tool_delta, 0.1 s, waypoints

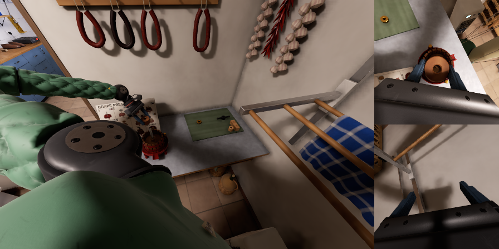R 620 -20 -311, 65 74 18, -1 -23 97, 110. L -262 548 571, 54 82 -20, -36 0 -93, 54. Base. Head 46 46. Camera 1619, 0 72 70, 100 0 0

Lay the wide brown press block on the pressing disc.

R500499499500501501500 L485520493499500499490 B500500500 E496500
